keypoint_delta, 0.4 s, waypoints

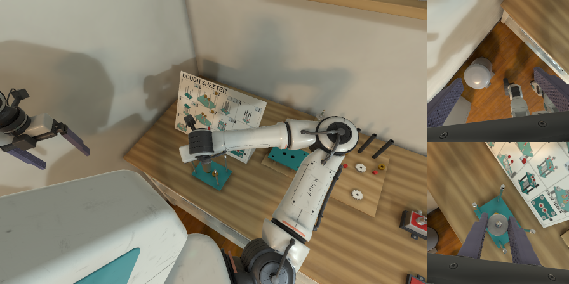R -104 676 386, -12 91 40, 96 0 28, 35. L -523 542 323, 0 100 0, 95 0 30, 128. Base. Camera 890, -8 84 54, 100 10 0

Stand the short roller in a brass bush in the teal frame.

R501546501534500508466500488 L499500499 B500500500
